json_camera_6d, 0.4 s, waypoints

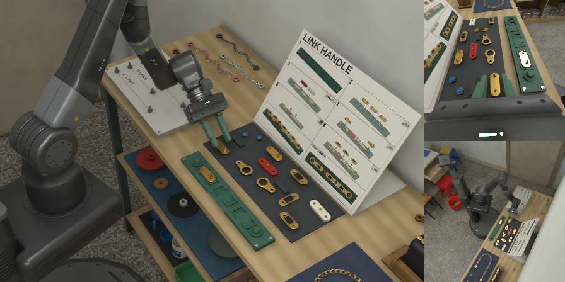R 25 -3 1564, 42 90 -5, -84 37 -39, 31. Base. Camera 1972, 0 -72 -69
{"arm": {"position": [0.025, -0.003, 1.564], "rotation": [0.332, -0.208, -0.920, -0.843, 0.372, -0.389], "gripper": 0.031}, "base": [0.000, 0.000, 0.000]}

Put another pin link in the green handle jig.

{"arm": {"position": [0.025, 0.006, 1.574], "rotation": [0.329, -0.208, -0.921, -0.846, 0.368, -0.385], "gripper": 0.031}, "base": [0.000, 0.000, 0.000]}
